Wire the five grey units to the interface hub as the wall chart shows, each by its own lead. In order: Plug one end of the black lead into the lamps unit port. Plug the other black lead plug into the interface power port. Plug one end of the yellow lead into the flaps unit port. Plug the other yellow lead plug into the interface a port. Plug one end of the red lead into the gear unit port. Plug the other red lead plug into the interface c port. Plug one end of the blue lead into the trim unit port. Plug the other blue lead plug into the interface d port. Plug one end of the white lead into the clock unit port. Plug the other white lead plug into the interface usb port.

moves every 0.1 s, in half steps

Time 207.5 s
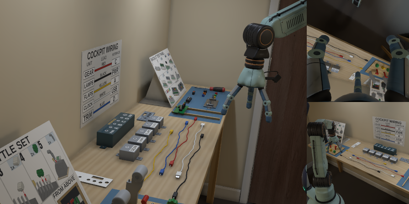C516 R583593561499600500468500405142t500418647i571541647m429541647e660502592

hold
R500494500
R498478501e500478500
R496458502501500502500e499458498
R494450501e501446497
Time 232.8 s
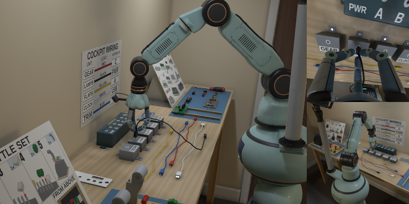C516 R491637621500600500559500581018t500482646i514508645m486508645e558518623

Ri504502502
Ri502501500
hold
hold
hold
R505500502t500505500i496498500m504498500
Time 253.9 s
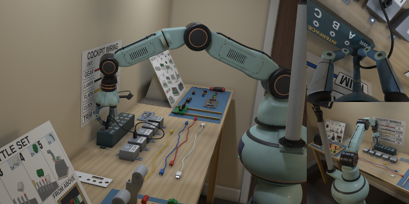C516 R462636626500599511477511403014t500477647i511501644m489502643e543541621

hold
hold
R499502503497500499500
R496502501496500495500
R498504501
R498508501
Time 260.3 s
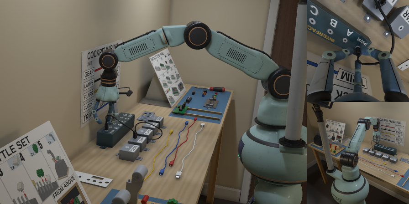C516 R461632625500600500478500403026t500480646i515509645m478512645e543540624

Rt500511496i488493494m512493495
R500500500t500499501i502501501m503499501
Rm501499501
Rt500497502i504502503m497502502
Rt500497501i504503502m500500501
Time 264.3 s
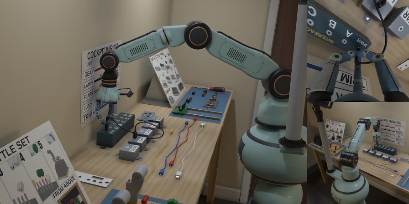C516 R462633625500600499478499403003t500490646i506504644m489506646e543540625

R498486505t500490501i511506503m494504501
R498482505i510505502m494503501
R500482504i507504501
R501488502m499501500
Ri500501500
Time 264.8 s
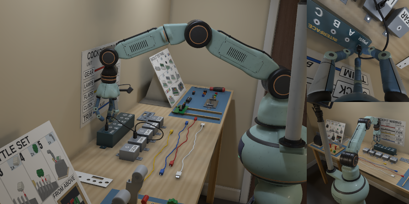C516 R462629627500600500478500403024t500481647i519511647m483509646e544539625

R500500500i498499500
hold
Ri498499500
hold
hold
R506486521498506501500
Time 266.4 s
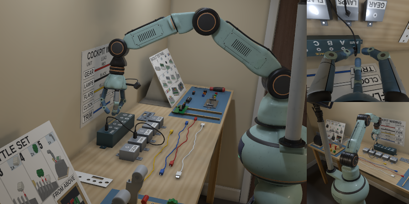C516 R468621623496599485428487432022t500481647i517510647m483510646e551527628

R515492468488534496500
R517494467488536496500
R517496467490534496500
R516496465489534494500
R517496463486534493500
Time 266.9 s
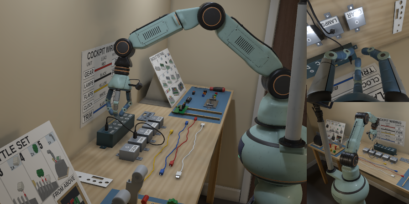C516 R472619613493597477409484461022t500481647i517510647m483510646e555521626

R517496463486534493500
R517496463489534494500
R519498462488534492500
R520500460486534491500
R520500460486534491500
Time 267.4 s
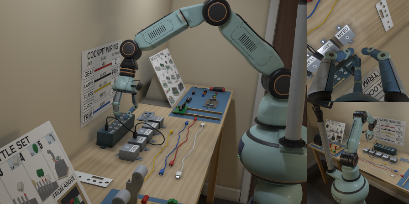C516 R477619602491594468401488494022t500481647i517510647m483510646e558517624

R520500460487534490500
R520498460487532490500
R520498458487532490500
R520500458487532488500
R520500460484532487500
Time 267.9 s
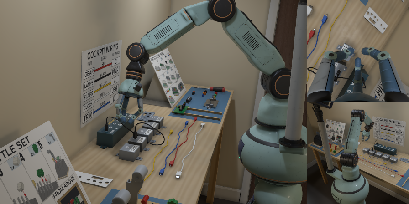C516 R482618592488591461403497523022t500481647i517510647m483510646e562513621

R520502460484532487500
R520502458486532486500
R520502458486532486500
R520502460486532486500
R519502460485530484500
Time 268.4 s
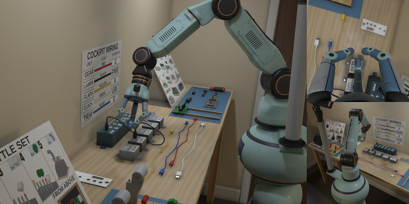C516 R487619579486586452416516553022t500481647i517510647m483510646e564511618

R519502460485530484500
R519506462485530484500
R517506463485530484500
R517508463484530483500
R518510465484528483500
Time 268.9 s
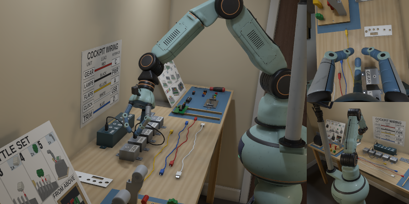C516 R492620570484582445436533569022t500481647i517510647m483510646e566510615

R516512465484528483500
R515514468484528481500
R515518468484528481500
R515520468484528481500
R514522471484528481500
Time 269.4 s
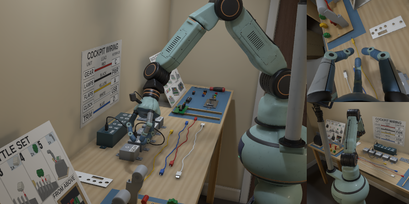C516 R497624559482576437466555576022t500481647i517510647m483510646e564512612

R514526475484526481500
R512528476483526479500
R510532477483526479500
R509536479483524479500
R510540481483524479500
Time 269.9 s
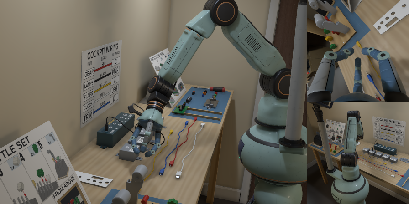C516 R500632552480569431497570571022t500481647i517510647m483510646e560517609

R507538486486522480500
R504532490487518484500
R503522492491512488500
R503514497495508493500
R501508497497504497500
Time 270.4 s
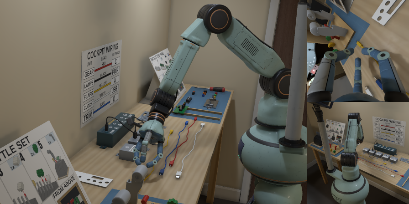C516 R501639550479565427517576563022t500481647i517510647m483510646e555523607

R502504499499502498500
hold
hold
hold
R496520478500498500500
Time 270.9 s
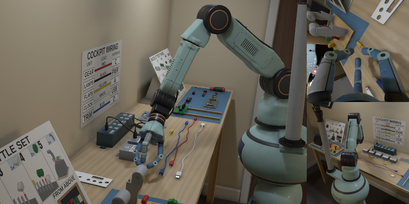C516 R501640549478565427518576562022t500481647i517510647m483510646e555523607

R491538456500496500500
R489544446500496500500
R491540450500496500500
R493536462
R495530476
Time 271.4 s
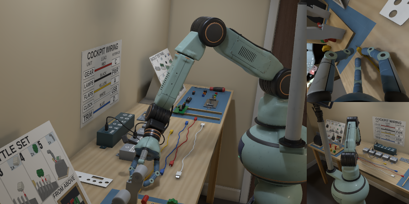C516 R499650538481565426516576563022t500481647i517510647m483510646e550534599

R497526488
R500520494
R501514497
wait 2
Ri500504501m499503502
Rm499504502
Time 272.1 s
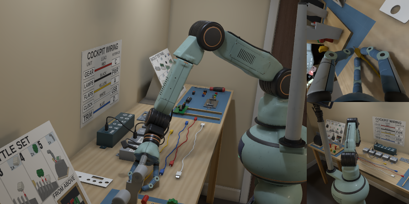C516 R499654536481565426516576563020t500481647i516507646m484507646e549537598

Ri500505501
Rm498505502
Ri500506501
Rt500495500i492498501m509497500
Ri485494493m515493493
Rm514494493
Ri490499494m510497494
Ri490501496m510500495
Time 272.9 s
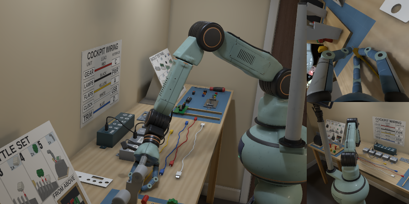C516 R499655536481565426516576563017t500476647i513503645m488503645e548538598

Ri490502496
Ri490501496
Ri490500496
hold
Rm511499495
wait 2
R501470504
R500438506503500497500
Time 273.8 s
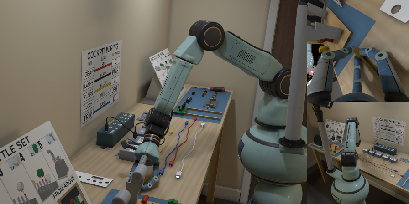C516 R499654536481565426516576563017t500476647i513504645m488504645e549536598

R504416516510502492500
R509406522514502488500
R511402534519502484500
R513404544523502482500
R517410558527504481500
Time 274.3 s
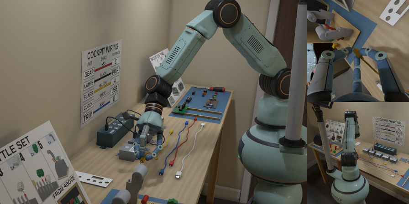C516 R501628544487576436525565572017t500476647i513505645m488504645e563515604

R521422569528504478500
R524438583530504477500
R526452591530504479500
R528466597530506479500
R530478602530506479500
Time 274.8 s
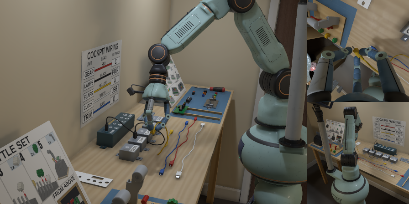C516 R508613566500591458539539584017t500476647i513505645m488504645e575503612

R530488602530506479500
R530492602531504481500
R528496603529504482500
R528500603529506482500
R524502604530506484500
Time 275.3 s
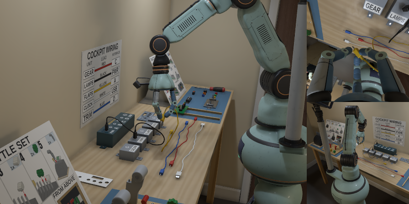C516 R515611592512597480547513587017t500476647i513505645m488504645e578500618

R518502605532506483500
R504504602534506482500
R488508600536506481500
R472510591536506481500
R458512584536506483500
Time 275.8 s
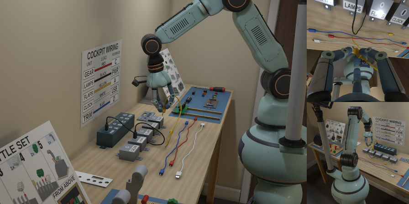C516 R517612620526596507552480583017t500476647i513505645m488504645e571505621

R446514571537506485500
R439518563537506485500
R439520552537506485500
R442522545536504488500
R453528534534504489500
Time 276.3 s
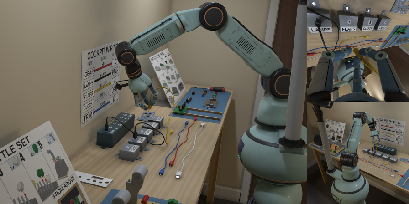C516 R501615639541584536552446566017t500476647i513505645m488504645e553524620

R465536525530504490500
R479550513519502493500
R491562506507500497500
R498562501
R500552500
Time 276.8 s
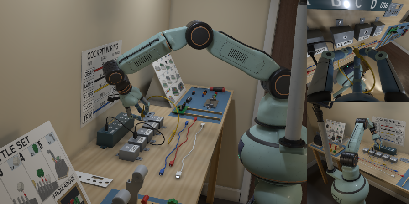C516 R496628643546575547550434556017t500476647i513505645m488504645e543540619

R502536499
R500524500
R500512500
R500506500
hold
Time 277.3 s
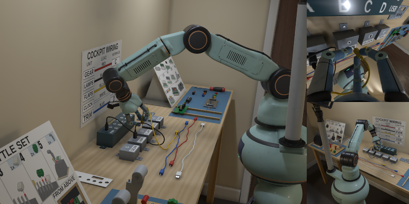C516 R496634643546575547550434556017t500476647i513505645m488504645e542543619

hold
hold
hold
hold
R497512497
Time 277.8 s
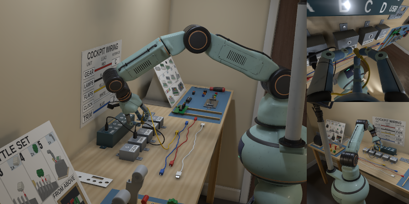C516 R496634643546575547550434556017t500476647i513505645m488504645e542543619

R493520494
R494520496
R500512500
R505508502
R510506503
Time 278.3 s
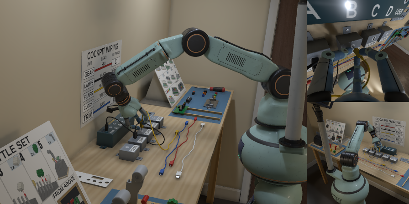C516 R496638643546575547550434556017t500476647i513505645m488504645e541546618

R505506502
R500506500
R497504499
hold
hold
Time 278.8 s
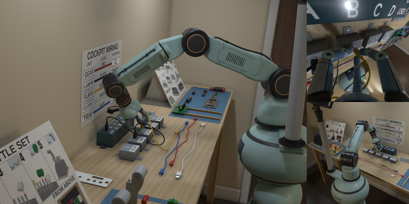C516 R496640643546575547550434556017t500476647i513505645m488504645e541546618

hold
hold
R501500502491500510500
R501498502481500523500
R503496503474502527500
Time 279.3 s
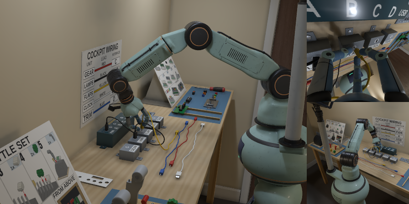C516 R496640643538583540556445562017t500476647i513505645m489504645e543540620

R503496503474502527500
R501498504474502527500
R503498503474502527500
R503498503474502527500
R503498503474502527500
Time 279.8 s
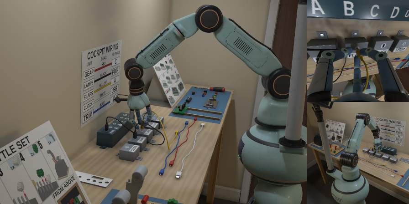C516 R496639643518596521566473570018t500476647i513506646m489504645e553524627

R501500504474502527500
R501500504474502527500
R503500503474502527500
R504500505476502527500
R501502504485500517500
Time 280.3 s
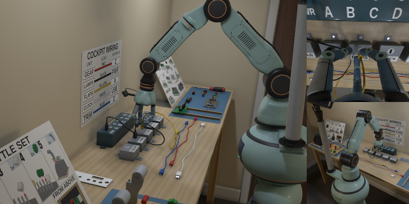C516 R497639643493600498570507571018t500476647i513506646m489504645e561515634

hold
R500504500
R501506502
hold
R500504500
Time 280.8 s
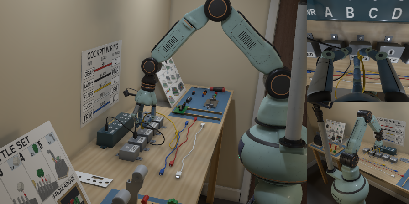C516 R497640643490599496570510571017t500476647i513506646m489503644e562514635

hold
hold
Ri485492491m516494490
hold
Rm516495491
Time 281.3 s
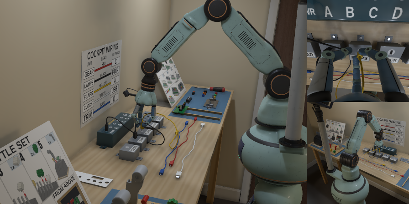C516 R497640643490599496570510571016t500476647i513503645m490501643e562514635

Ri484496492m515499492
Ri484497492
hold
hold
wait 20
R502502499502500506500
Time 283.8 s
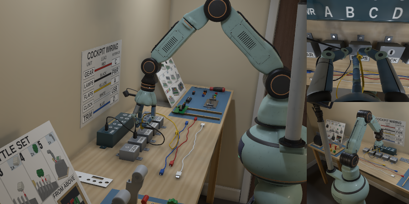C516 R497640643491599496570510571016t500476647i513503645m490500643e562514635

R503502497506500509500
R503504497
R502506499
R500508500
R500510500
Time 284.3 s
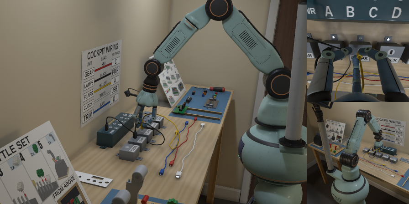C516 R497640643487599498569510571016t500476647i513503644m490500642e563513635

R500512500
R500512500
R500512500
R501512502
R501514502
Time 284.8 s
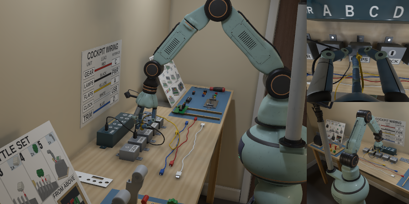C516 R497642643487599498569511571016t500476647i513502644m490498642e562514635

R502514499
R500514500
R501512502
R503512501500500500500
R503514501
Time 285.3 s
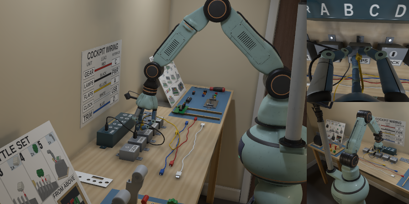C516 R497643643486599498569511571016t500476647i513501643m490497641e561515635

R501516502
R501518502
R500514500
hold
hold
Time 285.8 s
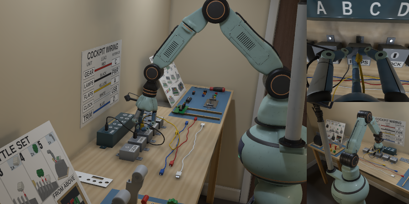C516 R497645643486599498569511571015t500476647i513502644m491497641e560516635

hold
hold
hold
R502502499t500498500i503507501m492510504
Rt500494500i517515503m478522507
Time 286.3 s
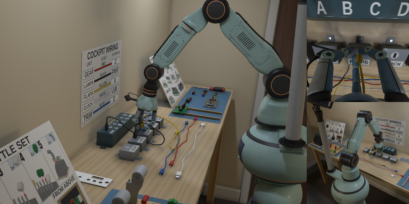C516 R497645643486599498569511571016t500475647i514503644m490498641e561516635

Ri519517502m475524506
R501500502i517515502m480518504
Rt500499500i509508501m482515503
Ri498499500m485512503
Ri495496500
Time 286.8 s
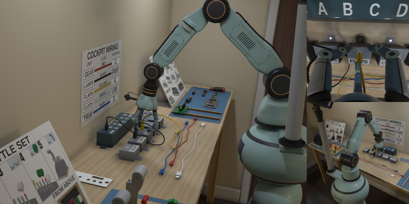C516 R497644643487599498569511571049t500470647i532520647m474516644e561515635

R502504499i494495500m487509504
R502502499m488508504
R503500501
R504502500m491505504
Rm493504503
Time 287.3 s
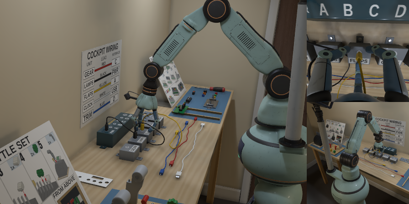C516 R497644644487599498569511571048t500470647i526515647m469520647e561515635

Rm494502503
Rm495501502
R502504499t500506500i495497500m502497501
R500494500501500493500m511492500
R500480500501500487500t500506500m511492499
R501474502501502487500t500505500i495497500m508494498
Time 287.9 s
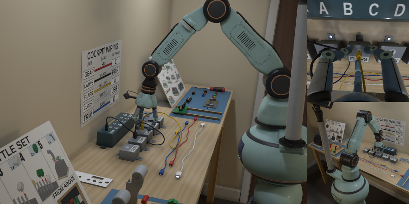C516 R498641644492600499570506571035t500476647i522513647m477514648e561515635

R501476504501502487500t500504499i496497498m505496497
R501482504503500490500t500509497i489493495m511493495
R501490502501500493500t500503499i496498499m505497499
R500494500t500506498i493496497m508496497
Rt500496502i504503503m496503503
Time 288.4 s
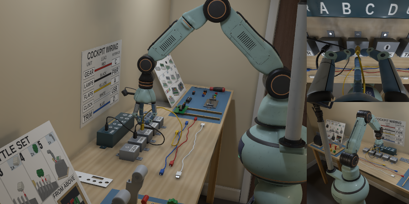C516 R498637644500600500571500571016t500483645i514508644m487507644e561515634

Rm495503502
Rt500496502
hold
hold
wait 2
Rt500506500i496497500m504498500
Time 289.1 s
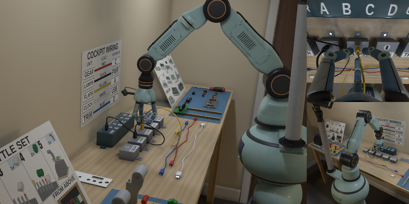C516 R498637644500600500571500571025t500480647i517510647m482510647e561515634

R501500497
Rt500506500i495497500m504498500
Rt500506500i495497500m504498500
Rt500505500i495497500m504498500
Rm504497500
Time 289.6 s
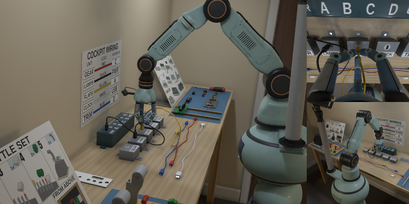C516 R498637644500600500571500571009t500489647i511506647m488507647e561515634

Ri498499499m503498499
R500500500t500506497i493496496m505497497
R498502501t500509496i489494494m509495495
Rt500509495i489494494m509495495
R500506500t500508496
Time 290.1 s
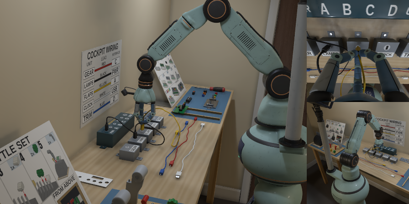C516 R498637644500600500571500571002t500492646i509506646m492504645e561515634

R500510500
R500514500
R499518498m506497497
R499520498
R500520500
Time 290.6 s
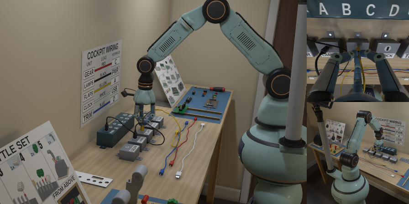C516 R498638644500600500571500571002t500492646i508507646m492504644e560516634

R502518499
R502522499i490492494m507497497
hold
Rt500509495i489492493m508496496
Rt500510495i488492493m509496496
hold
Rm509496496
R500510500t500505497i492494496m505498498
R499500498t500496499i501499499m497503501
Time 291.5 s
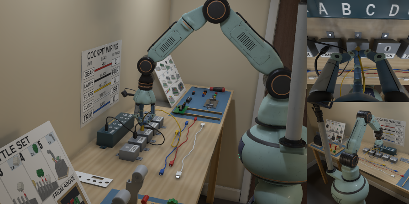C516 R498639644500600500571500571002t500491646i508506646m493503644e560516634

R499492498t500490501i507503501m492506503
R497484497t500490501i509504501m491506503
R495480498t500492501i508504501m492505502
R497484497t500497500i504502501m496502501
R497490499
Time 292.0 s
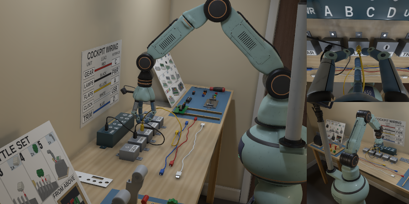C516 R497635644500600500571500571022t500481647i516510646m484509647e562514634

hold
R500498500
hold
hold
hold
R485480484502494499500
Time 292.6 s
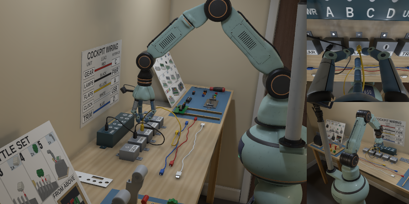C516 R497634644500600500571500571023t500481647i517510647m483509647e562514634

R473460470502486499500
R480460476504476499500
R497474493506468498500
R507482501507464497500
R510484503507462497500
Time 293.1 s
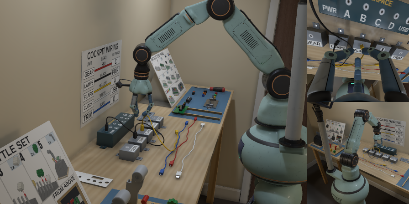C516 R493626640501600504555496583023t500481647i517510647m483509647e563512630

R510486503507464495500
R510488503507464495500
R510488503507464495500
R512488504509462494500
R513490506508462493500
